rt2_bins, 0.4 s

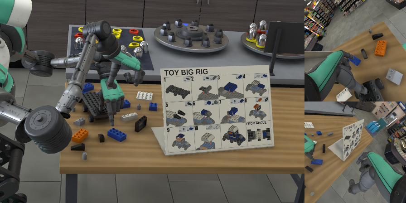R 499 -131 285, 0 0 -100, 96 28 1, 36, tips 15 12 112, 15 82 114, 6 43 74, -10 40 66, -21 39 59. L 466 101 52, 0 -1 -100, -28 96 -1, 73, tips 18 14 122, 15 -103 124, 7 -43 74, -10 -40 66, -22 -39 59. Base. Camera 333 -1534 969, 16 88 -46, 99 -13 8

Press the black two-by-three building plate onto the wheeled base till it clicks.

0 128 128 128 128 128 128 157 128 128 128 128 128 128 128 128 128 128 128 128 128 128 128 160 141 136 128 129 167 114 128 126 127 127 134 128 128 128 128 128 128 128 128 128 128 128 128 128
